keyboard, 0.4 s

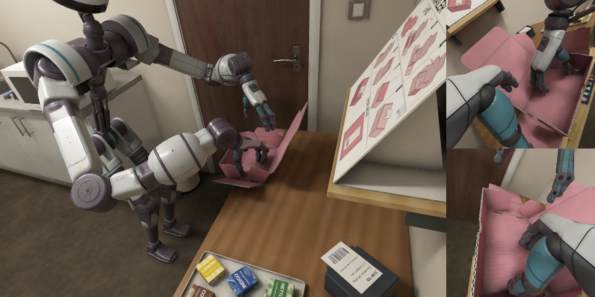R -6 714 872, 0 100 0, 80 0 60, 76, tips 21 9 153, 30 105 154, 6 106 154. L 48 611 1025, 1 100 -5, -50 5 86, 119, tips 21 22 147, 30 -138 149, 6 -138 150. Base. Camera 1576, -9 58 81, 99 16 0

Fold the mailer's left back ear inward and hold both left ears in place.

R> x2 L> d4 f5 s6 i1 q16
